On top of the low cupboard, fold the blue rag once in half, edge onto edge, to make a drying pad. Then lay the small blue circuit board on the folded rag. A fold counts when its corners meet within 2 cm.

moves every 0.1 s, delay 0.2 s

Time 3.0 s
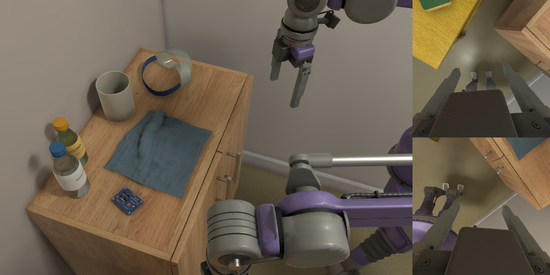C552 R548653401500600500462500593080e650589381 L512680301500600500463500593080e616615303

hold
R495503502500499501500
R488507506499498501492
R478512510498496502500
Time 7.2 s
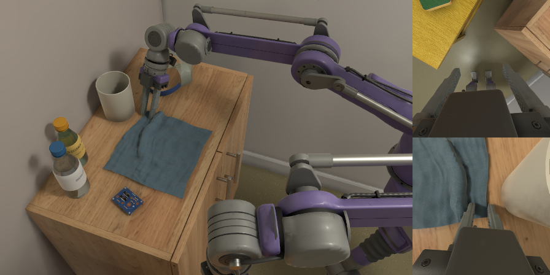C552 R461719441477591466420503560023e568647419 L512679301500600500463500593080e616614303

hold
R499506498500499500490
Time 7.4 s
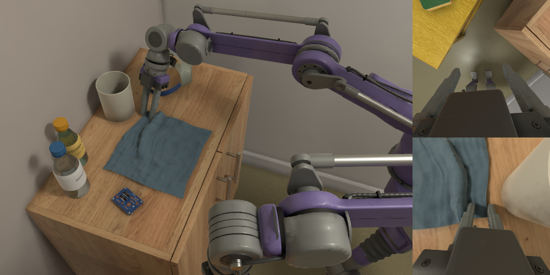C552 R461719440477591466420502560023e568647419 L512679301500600500463500593080e616614303

R500505498
R501505497499500499490
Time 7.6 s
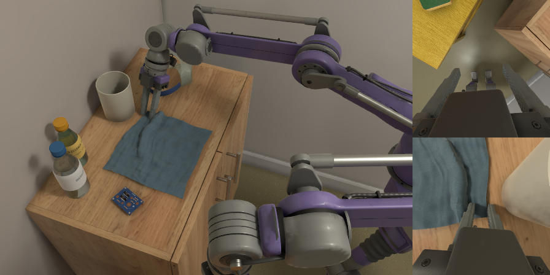C552 R461719440477591466420502560023e569647419 L512679301500600500463500593080e616614303

R502505497499500499491
R502505497500500499493
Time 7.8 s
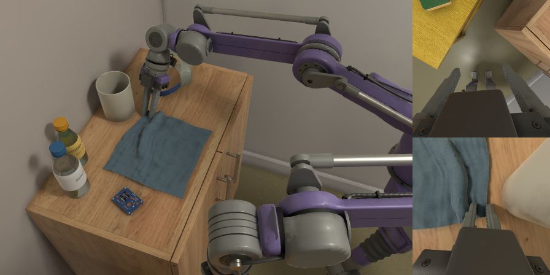C552 R461719440477591466420502560014e569646419 L512680301500600500463500593080e616615303

R503505497500500499493
R503505497500499499494
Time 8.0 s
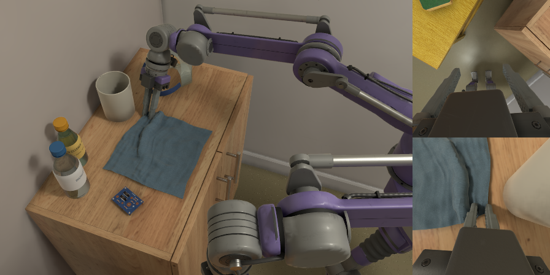C552 R461719440477591465420502560014e569645419 L512680301500600500463500593080e616615303

R502505498500499499495
hold
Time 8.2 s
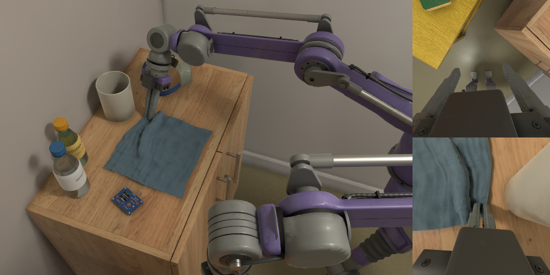C552 R462719439477591465420502560005e569644418 L512680301500600500463500593080e616615303

R501505499
R501505499500500500500
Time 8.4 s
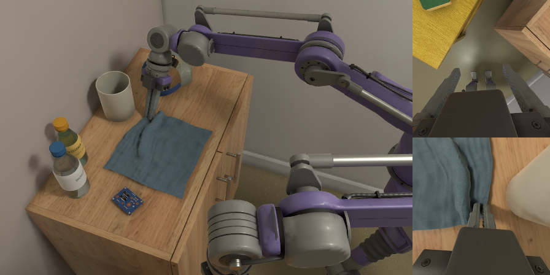C552 R462719439477591465420503559002e569644418 L512680301500600500463500593080e616615303

hold
hold
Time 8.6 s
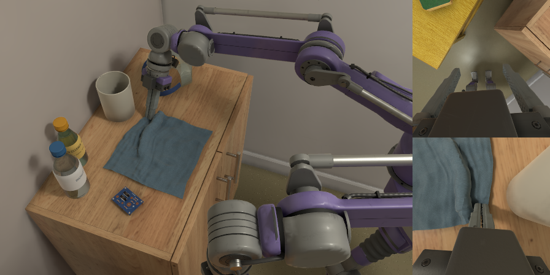C552 R463719439477591465420503559002e569643418 L512680301500600500463500593080e616615303

hold
hold
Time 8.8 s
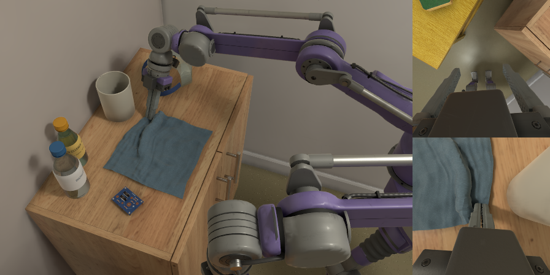C552 R463719439477591465420502560002e570643418 L512680301500600500463500593080e616615303

R500495499501500500500
R501487498502499501500
R502475497502498502500
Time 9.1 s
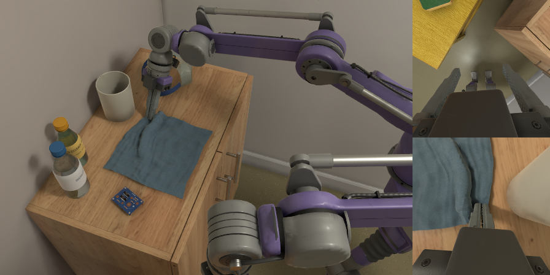C552 R463719439477591465420502560002e570643418 L512680301500600500463500593080e616615303

R504466496503497503500
R507463494503497503500
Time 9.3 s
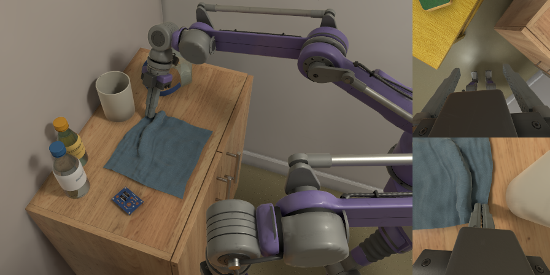C552 R463715438476591467419500559002e571640417 L512680301500600500463500593080e616615303

R511465492502496503500
R517472489502496504500
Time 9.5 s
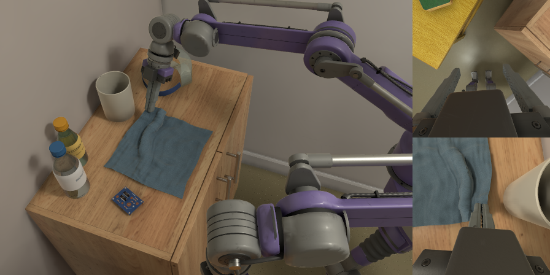C552 R464707437475591468418497557002e573635416 L512680301500600500463500593080e616615303

R522480487502496504500
R524486486502496503500
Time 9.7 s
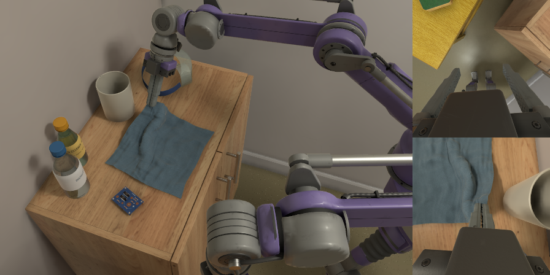C552 R467700435474591469416494554002e576628413 L512680301500600500463500593080e616615303

R523490487502496503500
R521495489501497502500
